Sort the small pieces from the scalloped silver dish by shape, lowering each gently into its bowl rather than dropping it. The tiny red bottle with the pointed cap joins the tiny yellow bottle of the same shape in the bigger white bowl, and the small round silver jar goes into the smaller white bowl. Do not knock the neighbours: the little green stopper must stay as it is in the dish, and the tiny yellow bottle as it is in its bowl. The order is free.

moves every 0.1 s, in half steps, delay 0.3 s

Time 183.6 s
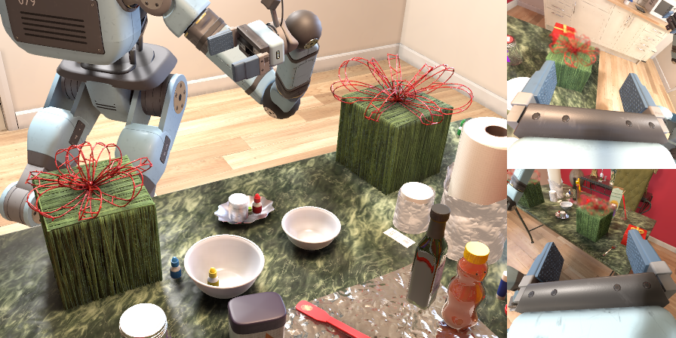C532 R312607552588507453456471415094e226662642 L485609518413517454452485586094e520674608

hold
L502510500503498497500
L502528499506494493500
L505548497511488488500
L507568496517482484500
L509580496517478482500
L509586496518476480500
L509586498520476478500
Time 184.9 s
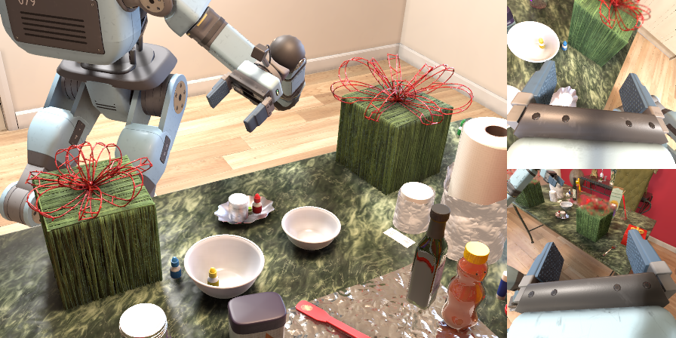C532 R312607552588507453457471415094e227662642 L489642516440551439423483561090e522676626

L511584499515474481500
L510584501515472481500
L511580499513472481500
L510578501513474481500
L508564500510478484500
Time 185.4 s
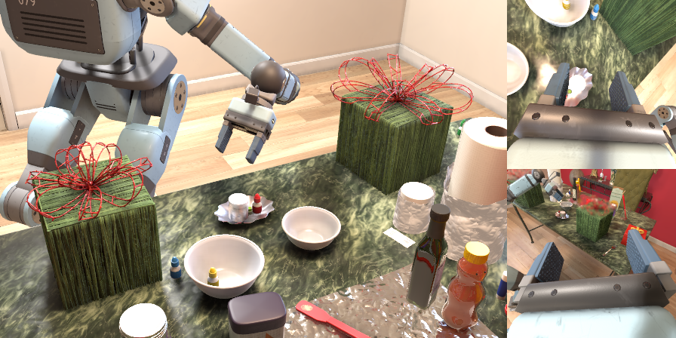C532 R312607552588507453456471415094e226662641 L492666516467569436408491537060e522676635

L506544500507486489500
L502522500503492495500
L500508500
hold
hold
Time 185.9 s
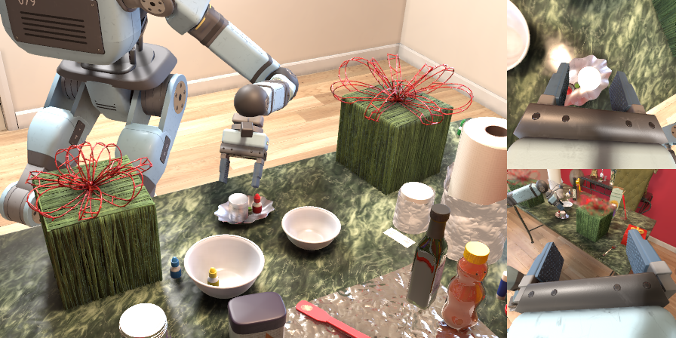C532 R312607552588507453456471415094e226662642 L493681516487577438402500521060e521677637

L500502500
L499516496
L496532491
L495538488
L494536490
L498530493
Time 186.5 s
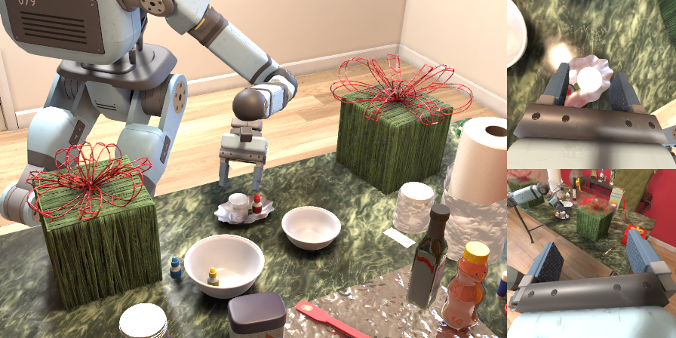C532 R312607552588507453456471415094e227662642 L493684514487577438402500520060e520678636

L498522493
L499512496
L500504500502500500500
hold
L500500500500500500481
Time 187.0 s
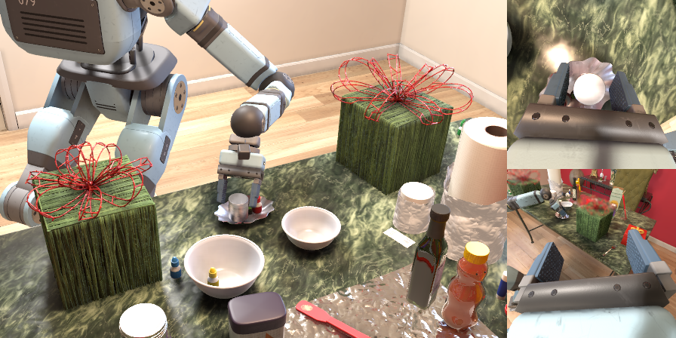C532 R312607552588507453456471415094e226662641 L492692512487577438402500520060e518680636

hold
hold
hold
hold
L500500500500500500497
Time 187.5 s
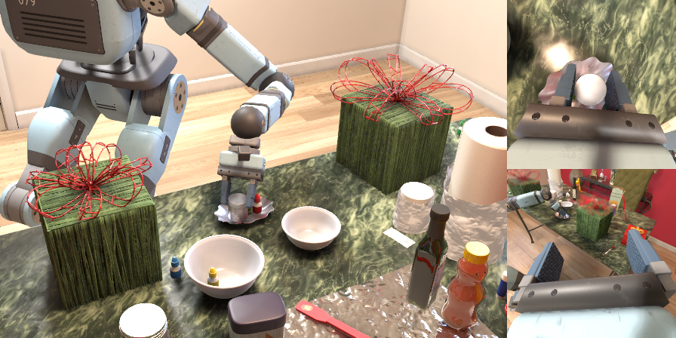C532 R312607552588507453456471415094e227662642 L492692512487578439402500520043e518680636

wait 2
L500484500500500500497
L502466499500500500497
L508446494500498500497
L519436489500494500497
L543448476500484500497
L569466464500472500497
L581480459500466500500
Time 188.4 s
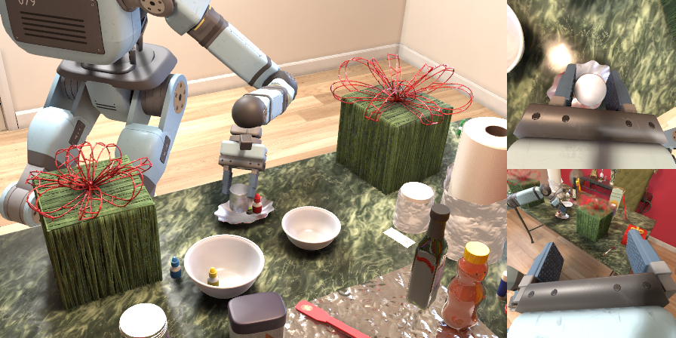C532 R312607552588507453456471415094e227662642 L494681511488578438402500518043e521677632

L583486457500466500500
L583492457500466500497
L583496457499466498497
L580502461499468498497
L573504465500470500497
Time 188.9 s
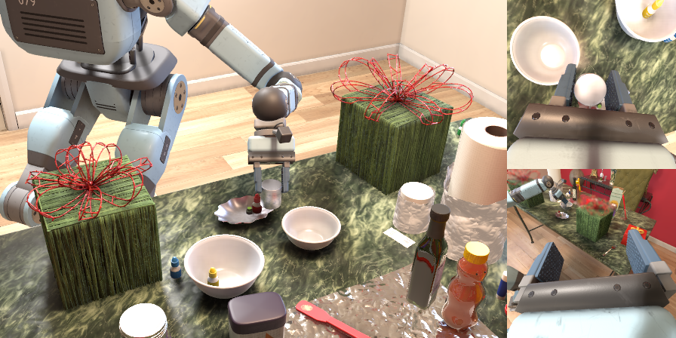C532 R312607552588507453456471415094e226662642 L515675500506578438401499489043e523674622

L554506475500478500497
L533506484500486498497
L515502491500492498497
L505500497500496500497
L500500500498500500497
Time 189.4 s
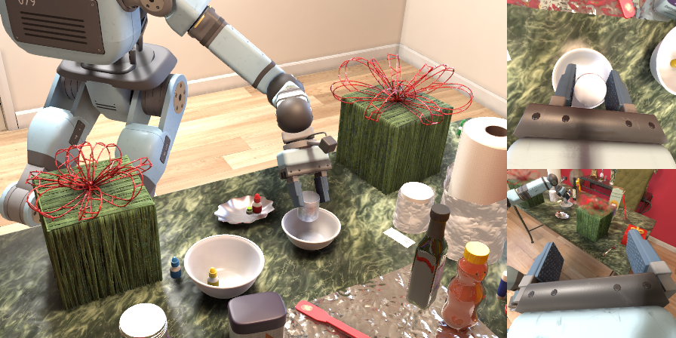C532 R312607552588507453456471415094e226662642 L532676492521578441406500466043e523672614

L500500500498500500497
L500500500500500500500
L500502500
L500516500
L500534500
L500548500
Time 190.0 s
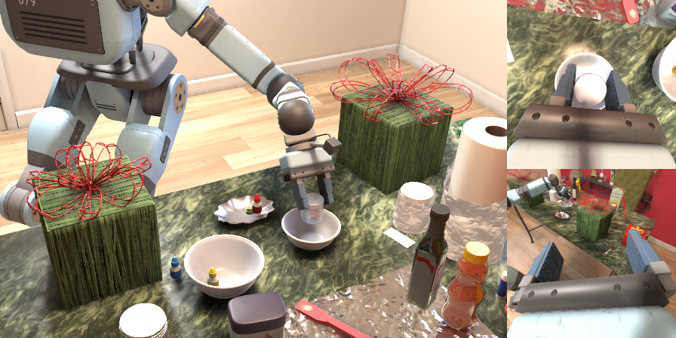C532 R312607552588507453456471415094e227662642 L533677492522578441406500465043e523672614

L500552502
L500540502e486518507
L500524500
L500518500
L500516500
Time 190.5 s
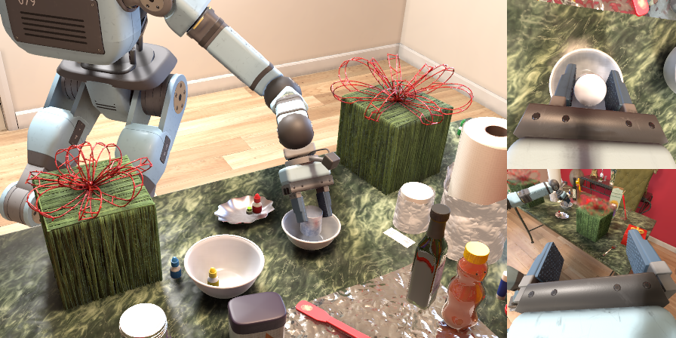C532 R312607552588507453456471415094e227662642 L533687492522578441406500465043e520676616

L500510500
hold
hold
L500500500500500500513
hold
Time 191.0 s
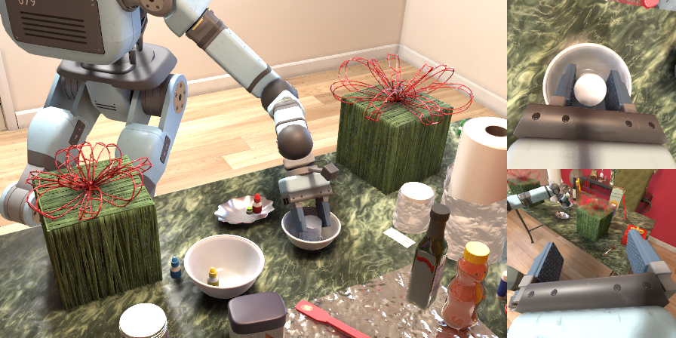C532 R312607552588507453456471415094e227662642 L533691492522578441406500465043e519677617

hold
hold
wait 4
L500484500
L498464501
L486446513
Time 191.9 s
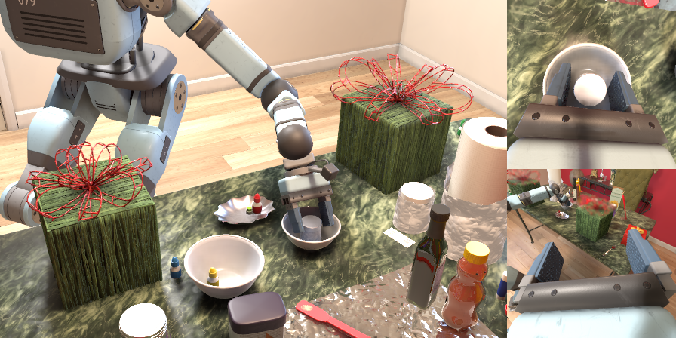C532 R312607552588507453456471415094e227662642 L533691492522578441406500465056e519677617

L470442527
L451458545
L437480558500500500477
L432496565
L432504563
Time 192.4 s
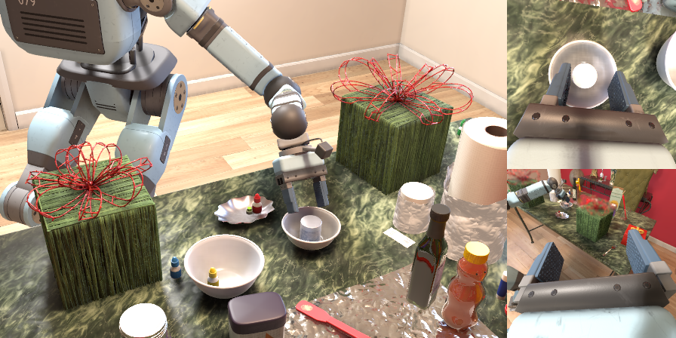C532 R312607552588507453457471415094e227662642 L526679498522578441406500465056e521675619

L435510560
L443512553
L457510540
L473508526
L487506511
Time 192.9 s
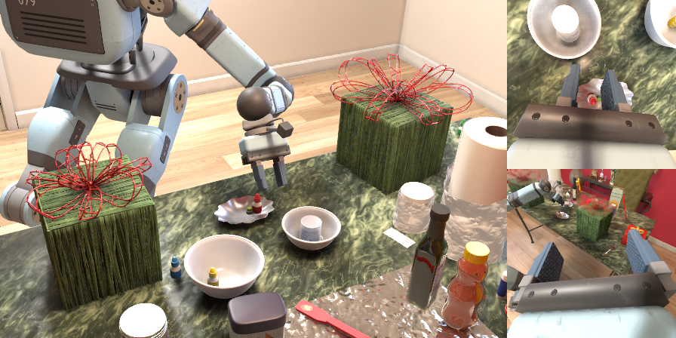C532 R312607552588507453457471415094e227662641 L509679514522577441406500465033e517681633

hold
L500500500
hold
L500502500
L500518500
L500534500
L500540500
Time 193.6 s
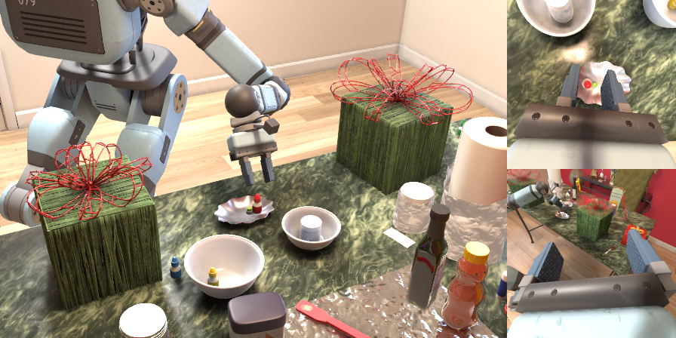C532 R312607552588507453456471415094e227662642 L505680518522578441406500465033e515683635

L500538500
L500530500
L500524500
L500514500
hold
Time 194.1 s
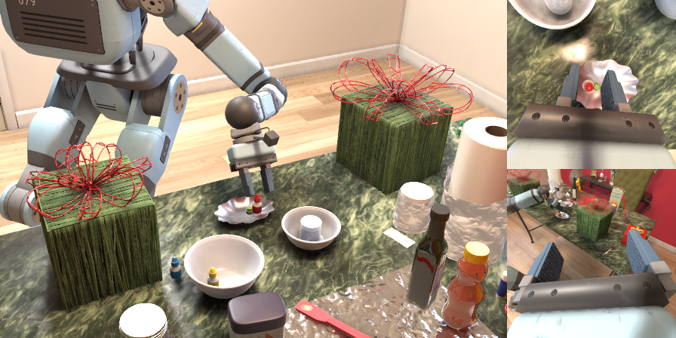C532 R312607552588507453456471415094e227662642 L505689518522578441406500465033e513685639

hold
L500498500500500500480
hold
L500500500
L500500500500500500497
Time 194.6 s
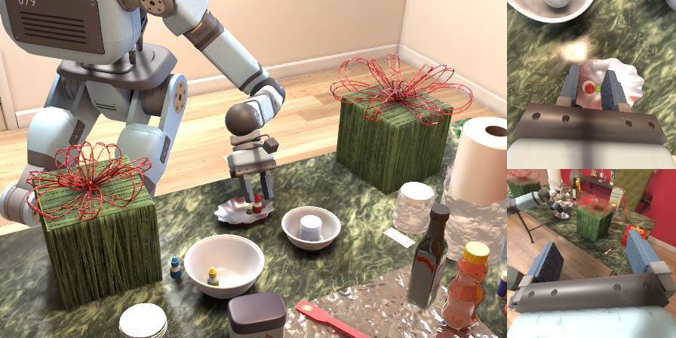C532 R312607552588507453456471415094e227662642 L505692518522578441406500465027e512685639

hold
hold
hold
hold
L500484500
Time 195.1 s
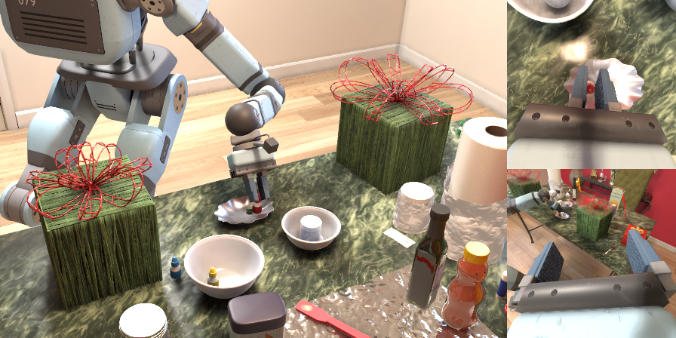C532 R312607552588507453456471415094e227662642 L505692518522578441406500465015e512685639

L499464498
L497444489
L494436474502502500500
L488444443502504500500
L483460415500506500500
